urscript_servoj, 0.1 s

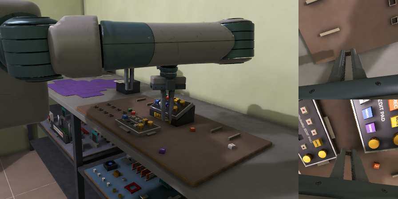R joints 94 25 -100 104 -89 81 15, 574 -70 62, 0 0 -100, 90 -44 0, 15. L joints 89 48 -91 83 90 -89 -63, 681 363 81, 0 0 -100, -99 15 0, 15. Torso joints 660. Base. Camera -46 -742 397, 60 75 -28, 79 -61 3
servoj([1.6329, 0.4337, -1.7422, 1.8177, -1.5592, 1.4161, 0.2660]) # right
rq_move(226) # right
servoj([1.5571, 0.8291, -1.5809, 1.4528, 1.5646, -1.5448, -1.0989]) # left
rq_move(226) # left
set_torso([0.660])
set_base([0.000, 0.000, 0.0000])

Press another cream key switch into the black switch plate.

servoj([1.6787, 0.3969, -1.7084, 1.9163, -1.5162, 1.4483, 0.2275]) # right
rq_move(239) # right
rq_move(241) # left
set_base([0.000, 0.000, -0.0001])
